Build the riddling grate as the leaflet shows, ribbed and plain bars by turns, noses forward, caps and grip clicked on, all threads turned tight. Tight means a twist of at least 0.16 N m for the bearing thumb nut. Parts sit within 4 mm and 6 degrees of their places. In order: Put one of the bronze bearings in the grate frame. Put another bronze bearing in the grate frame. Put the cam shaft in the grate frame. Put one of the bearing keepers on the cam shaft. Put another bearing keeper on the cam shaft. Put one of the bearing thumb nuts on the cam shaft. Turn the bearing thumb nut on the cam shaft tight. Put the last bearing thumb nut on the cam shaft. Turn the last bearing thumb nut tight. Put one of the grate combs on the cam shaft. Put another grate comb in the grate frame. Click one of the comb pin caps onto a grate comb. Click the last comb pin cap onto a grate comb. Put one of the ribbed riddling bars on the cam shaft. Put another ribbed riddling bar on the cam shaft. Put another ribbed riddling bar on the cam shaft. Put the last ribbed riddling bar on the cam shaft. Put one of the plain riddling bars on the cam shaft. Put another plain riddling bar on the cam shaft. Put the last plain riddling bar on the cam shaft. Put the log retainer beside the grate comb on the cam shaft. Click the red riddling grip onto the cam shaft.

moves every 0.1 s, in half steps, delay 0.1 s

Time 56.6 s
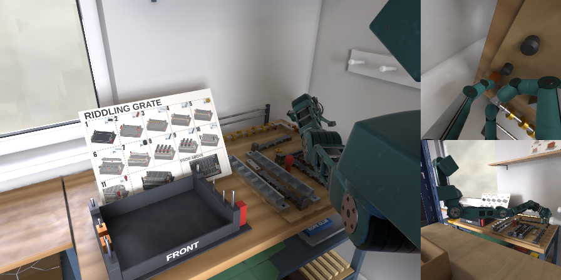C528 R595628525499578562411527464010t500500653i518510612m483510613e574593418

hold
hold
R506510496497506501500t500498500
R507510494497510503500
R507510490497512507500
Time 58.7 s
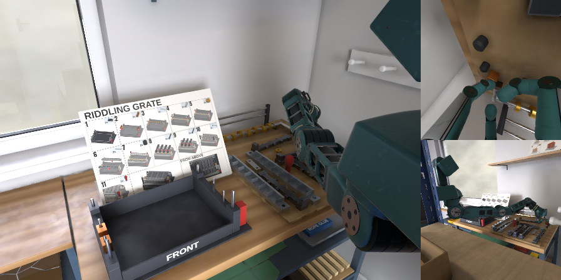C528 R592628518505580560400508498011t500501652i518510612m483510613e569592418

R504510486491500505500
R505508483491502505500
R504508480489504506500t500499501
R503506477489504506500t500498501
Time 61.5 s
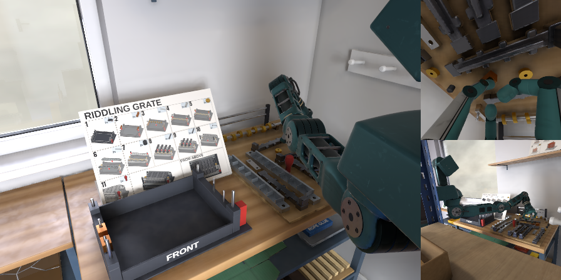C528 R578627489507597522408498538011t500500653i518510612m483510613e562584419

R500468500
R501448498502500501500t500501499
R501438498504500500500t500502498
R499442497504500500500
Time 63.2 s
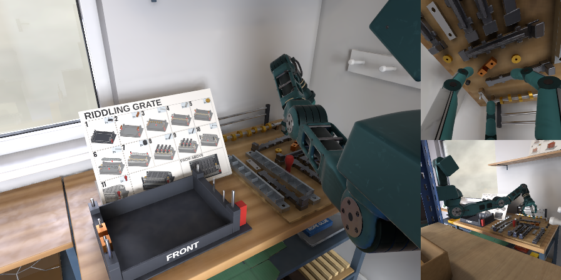C528 R577610489506597524407496537103t500442660i552530653m448530653e562575419

hold
hold
R499492508506504502500t500504499i498499500m502499500
R499486517513508506500t500511500i492495500m508495500
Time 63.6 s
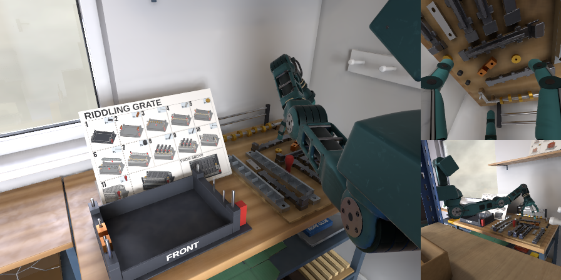C528 R577610489506597524407496537148t500416653i573542652m427542652e562575419

R499482528522514509500t500514500i490494500m511494500
R499482537530518515500t500510500i490494500m510494500
R499480548537524520500t500506500i490495500m510494500
R501478553542530524500t500504500i490494500m510494500
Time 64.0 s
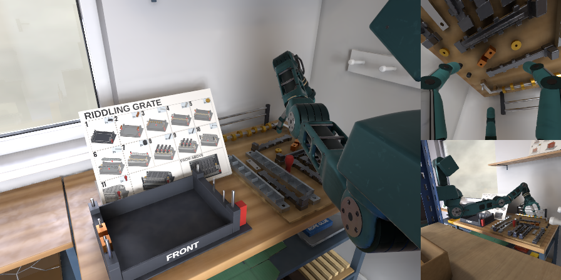C528 R577607495502593538412484544126t500430653i562536653m438536653e563575419

R503474554543534527500t500504500i490494500m510494500
R505474550541536531500t500505500i496498500m504498500
R508474547538536534500t500507500i496498500m504498500
R512474542535538535500t500508500i497498500
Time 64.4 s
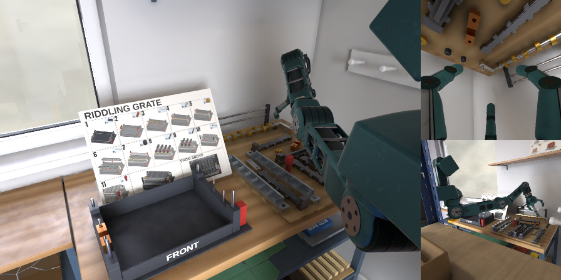C528 R577602507498577563429454554106t500435653i552530653m449530653e566577420

R515478535530540537500t500500501i494496500m506496500
R516486529525542539500t500498500i499499500m501499500
R518492523519544541500t500502500
R520498519517544542500t500507499i493496499m507496499
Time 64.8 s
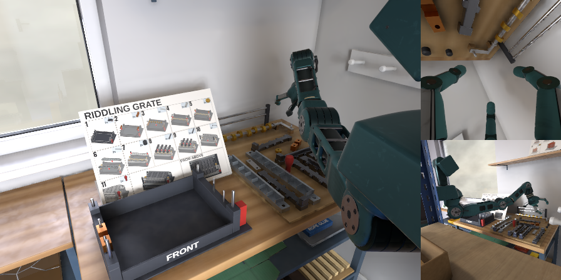C528 R580597515501561579461427557098t500439653i548528653m452527653e570577419

R522502514512544542500t500502500i501500500m499500500
R522506509508544543500t500502500i497498500m503498500
R520506504505544544500t500499500i504502500m496502500
R520512500503546543500
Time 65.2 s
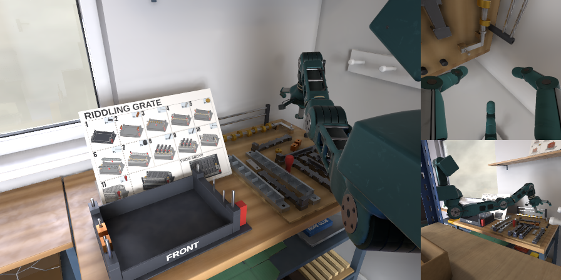C528 R585597518510555583504417555093t500443653i546527653m454527653e574576419

R520516500501546544500
R518518499501544544500
R519518495501544544500
R516520494501544544500
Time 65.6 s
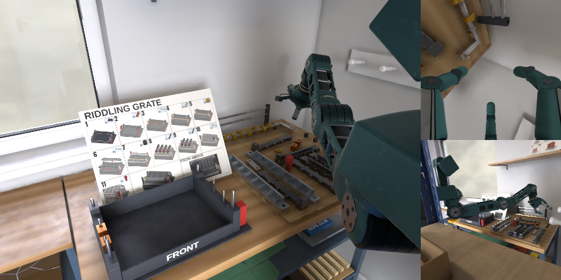C528 R589600518519559579547424545096t500443653i548528652m452528652e578575419

R512520492500542546500
R508522491497542547500
R506524487496540546500
R503524484491540546500
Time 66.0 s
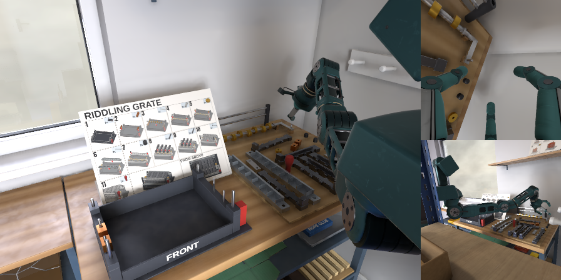C528 R592605516522566572580446525096t500443653i549528652m452528652e582580418

R497524481488538547500
R493522482488536549500
R490520478485534550500
R488520477483534549500
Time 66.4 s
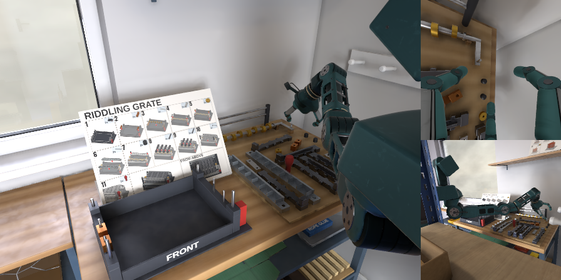C528 R591610512516578561597478503096t500443653i549528652m452528652e585584417

R482516475481532550500
R479514473478530551500
R477510473476528551500
R474510474476526551500
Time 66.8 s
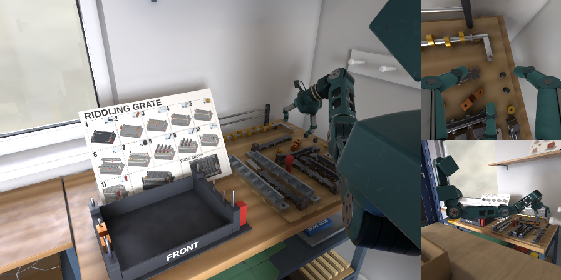C528 R587614507498588547597512480096t500443653i549528652m452528652e589587416

R472506473474524550500
R474506474475520548500
R476506475476516540500
R483510480480512531500
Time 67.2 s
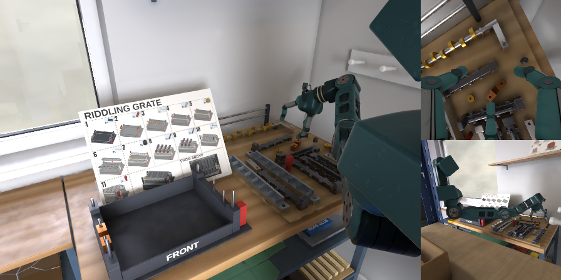C528 R581615501473590533582540460096t500443653i549528652m452528652e592590414

R488516486488506519500
R494522493
R499514497499500502500
R500506500
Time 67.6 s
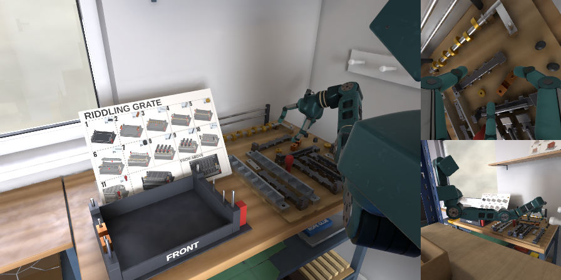C528 R578618497461588526573547451096t500443653i549528652m452528652e593594413

hold
hold
R500512500
R502524501499502497500
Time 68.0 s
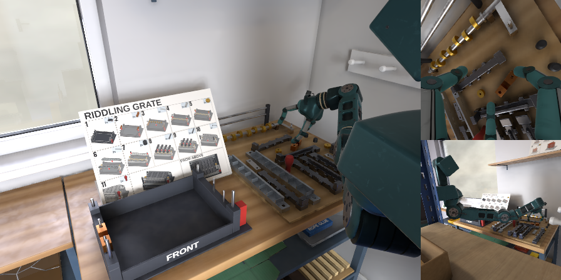C528 R578619497461588526573547451096t500443653i549528652m452528652e593594413

R502536501
R501536503
R500532500
R500522500
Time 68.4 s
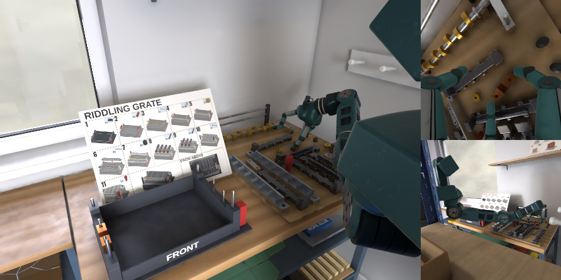C528 R578625498462589526573546450096t500443653i549528652m452528652e593597413

R500512500
hold
hold
Rt500503500i497498500m503498500
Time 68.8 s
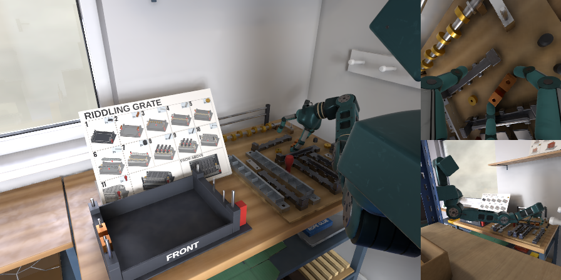C528 R578628498462589526573546450096t500443653i549528652m452528652e593599412

Rt500508500i492496500m508496500
Rt500512500i490494500m510494500
Rt500501500i498499500m502499500
Rt500503499i494497499m506496499
Rt500507499i488493498m513493498
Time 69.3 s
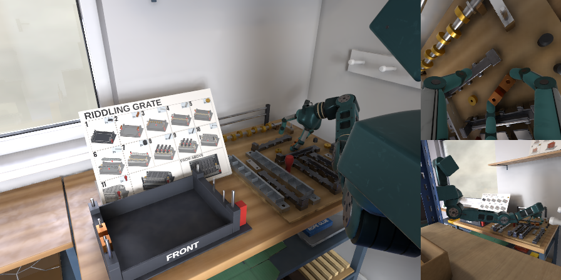C528 R578628498462589526573546450082t500451653i542524652m457525652e593599412

Rt500515497i480488495m521488495
Rt500513498i481489496
Rt500507499m519489496
Rt500493502i497498500m503498500
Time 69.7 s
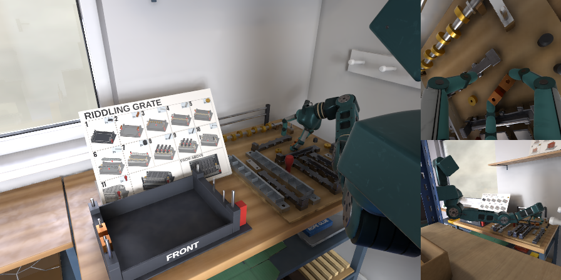C528 R578629498462589526573546450070t500464650i540523652m459523652e593599412

hold
Ri496498501m504498501
Ri495497500m505497500
Ri494497500m506496500
Ri493496499m507496499
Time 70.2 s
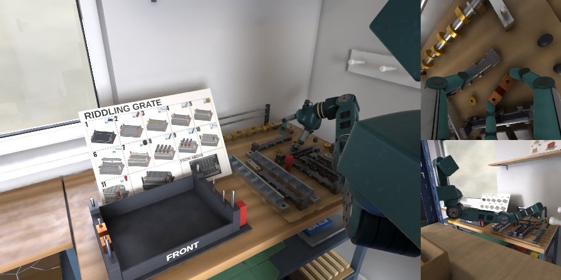C528 R578628498462589526573546450076t500456652i541524653m459524653e593599412

hold
R500494500i492495499m508495499
R500486500e500492500
R500474500i491495499m509495499e500480500
R500460500i490494499m510494499e501468498
R501450498e500460500
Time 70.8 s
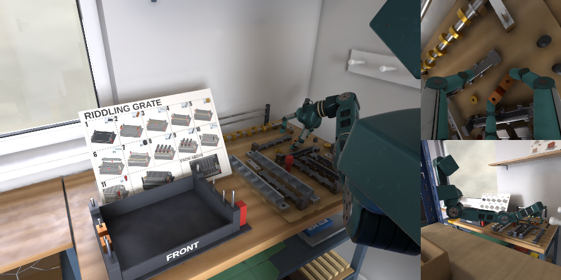C528 R578626498462589526573546450076t500456652i541524653m459524653e593597412

R499456497m511494498e500462500
R500458500i489494498m511493498e500460500
R500466500i488493498m512493498e500466500
R500466500m512493497e500468500
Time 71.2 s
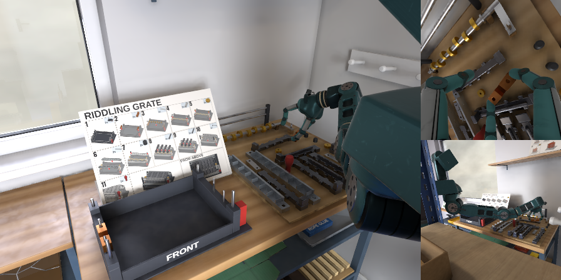C528 R578617498462589526573546450076t500456652i541524653m459524653e593589413

R501470498i487493497m513493497e501470498
R500466500i487492497m513492497e501466498
R500464500i486492497m514492497e500464500
R498464499i486492497e500466500
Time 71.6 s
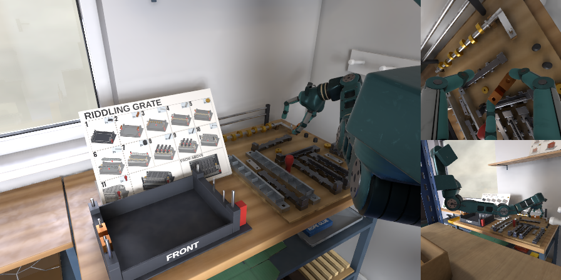C528 R578610498462589526573546450075t500456652i541524653m459523653e593582413

R498466499i485491497e501468498
R501464498m515491496e501466498
R500462500i484491496e501462498
R500460500m516491496e500460500
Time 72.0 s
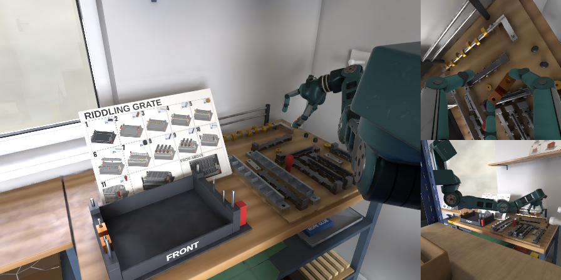C528 R578603498462589526573546450075t500456652i541524653m460523653e593575413

R500462500i483490496e499462497
R501462498m517490496e501464498
R501460498i482490495e501462498
R500458500m518490496e500460500
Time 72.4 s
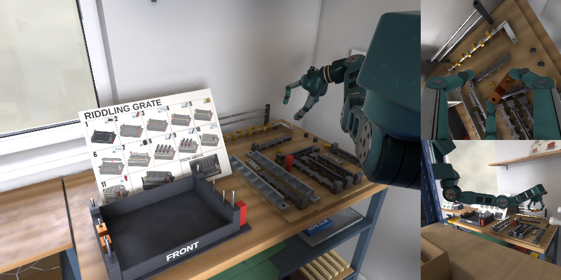C528 R578595498462589526573546450075t500456652i541523653m460523653e593567413

R500462500i482489495e500464500
R500466500i481489495m519489495e499466497
R500464500e501464498
R500466500i480489495e501466498
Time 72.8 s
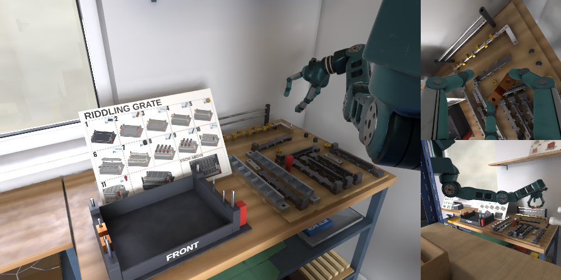C528 R578588498462589526573546450075t500456652i540523652m460523653e593560413

R499464497m520489495e501468498
R499462497i480488495m520488495e501464498
R500460500i479488494m521488495e501460498
R500462500e500462500
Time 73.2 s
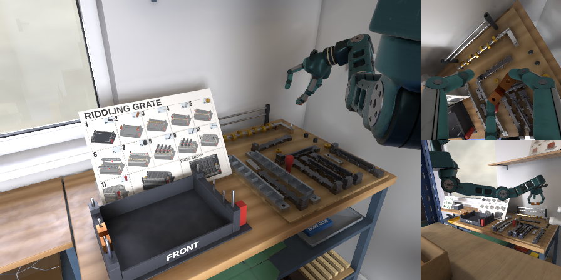C528 R578580498462589526573546450075t500456652i540523653m460523653e593553412

R500462500i478488494m522488494e500464500
R501468498e501468498
R501478498i478487494m522487494e501472498
R500490500i477487494m523487494e499482497
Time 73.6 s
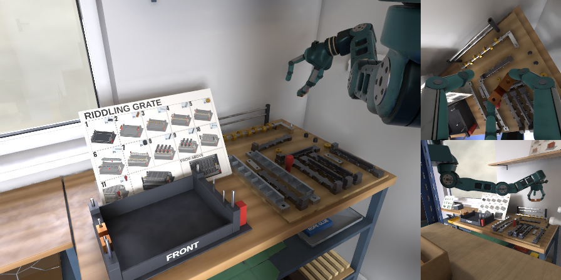C528 R578573498462589526573546450075t500456652i540523652m460523652e593545413

R500496500
Rm524486493
Ri476486493
hold
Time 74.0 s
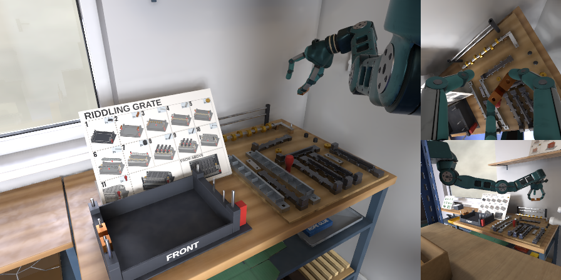C528 R578572498462589526573546450075t500456652i540523652m460523652e593543412

R499496497m525486493
R494492493i475486493
R487490484m526485493
R477488473500496500500i474485492
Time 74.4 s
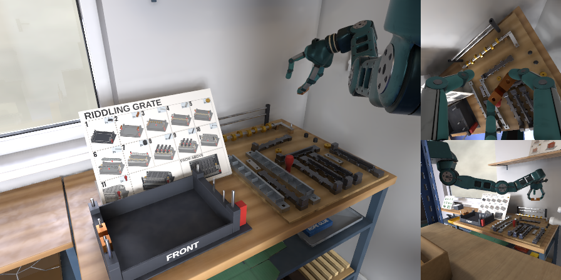C528 R578571497462589526573546450075t500456652i540523652m460523653e593544412

R467488460500492500500m526485492
R453488443500486500500m527485492
R442492427500480500500i473485492
R434494420500474500500m527484492
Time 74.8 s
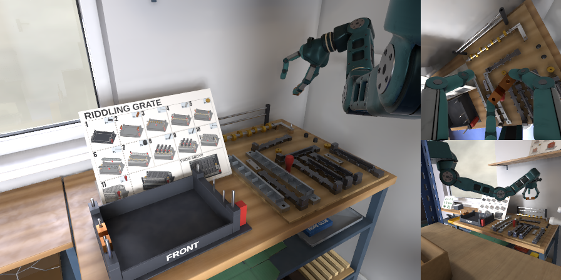C528 R570569487460589524577546455075t500456652i540523652m460523653e590554409

R431494416499472502500i472484492
R431494416497470501500m528484491
R431496416498470499500i472484491
R431498416500470500500i472484491m529483491
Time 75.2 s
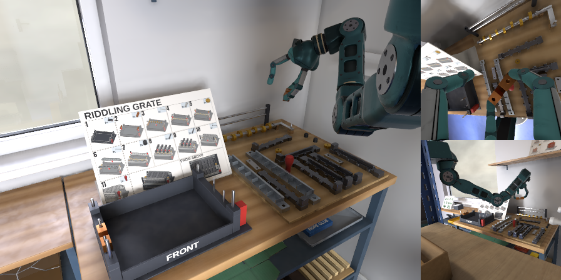C528 R556568470457589516584546471074t500456652i540523653m460523653e584565405

R430498415502470501500i471483491
R430498415502470501500
R431498416504470502500m530483490
R431500416504470502500i470483490
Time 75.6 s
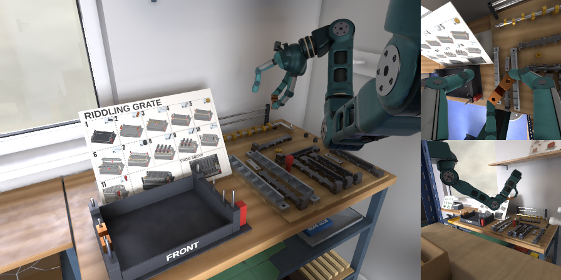C528 R541568452454588509588547490074t500456652i540523653m460523653e577573401

R431502416506470502500
R431506416507470503500m531482490
R431510418508470506500i469482490
R431514418505470504500m531482489
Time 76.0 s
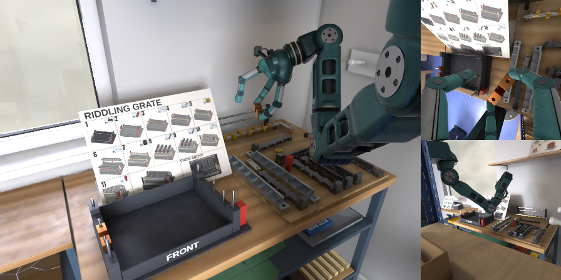C528 R527569435452587504587548511074t500456652i540523652m460523653e570580396

R433520419503470503500
R434528420502470501500i468482489m532482489
R437536423500470500500
R439546428500470500500i468481489m532481489
